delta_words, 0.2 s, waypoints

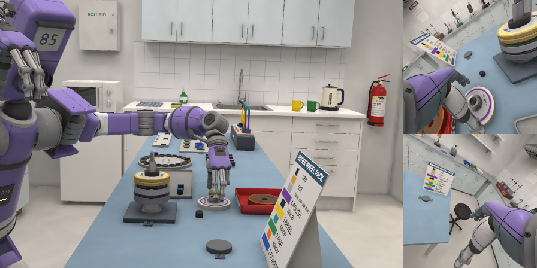R -335 64 779, 0 100 0, 88 0 -48, 96, tips 15 -12 123, 21 106 124, 4 106 125, -13 107 122. L 51 381 1233, -3 100 -3, -20 2 98, 96, tips 16 12 123, 23 -105 125, 6 -106 125, -10 -40 66. Base. Camera 427, 1 17 99, 100 -3 0

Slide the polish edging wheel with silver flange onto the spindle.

R right 0 L right 1 down 16 near 1 tipaway 0t500499500i500499500m500500500r500500500 B500500500
